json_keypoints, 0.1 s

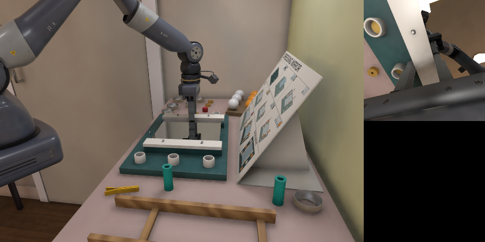R 593 -192 57, 0 -1 -100, -86 -51 0, 40. Base. Camera -58 -734 375, 68 63 -37, 66 -75 -5
{"arm": {"points": [592.9, -190.5, 176.7, 618.5, -176.4, 56.6, 567.3, -206.8, 56.9]}, "base": [0.0, 0.0, 0.000]}

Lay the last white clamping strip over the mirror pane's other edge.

{"arm": {"points": [592.9, -190.8, 176.8, 622.0, -174.5, 56.7, 563.8, -209.1, 57.0]}, "base": [0.0, -0.1, 0.000]}
